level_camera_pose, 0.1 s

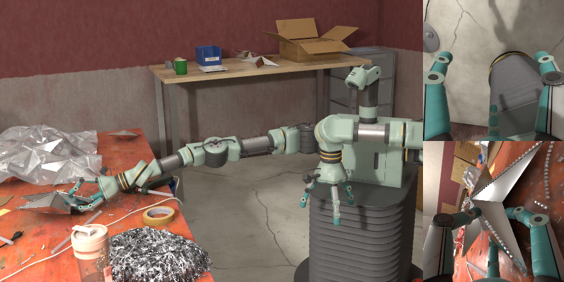R -494 643 1495, -93 28 -22, 29 96 -3, 45, tips 0 -32 146, 26 15 146, -26 15 146. L 316 615 1281, 0 100 0, -86 0 50, 142, tips 0 82 147, 71 -41 147, -71 -41 147. Camera 1378, -2 29 96, 100 5 0
R377661624407528478529596497045t500500500i500500500m500500500 L579654570500600500414500550142t500500500i500500500m500500500

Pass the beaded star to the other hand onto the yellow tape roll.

R377658624407528477529596497029t500513496i487492494m514492494 L575653571494600502412494548124t500488500i489506500m511506500
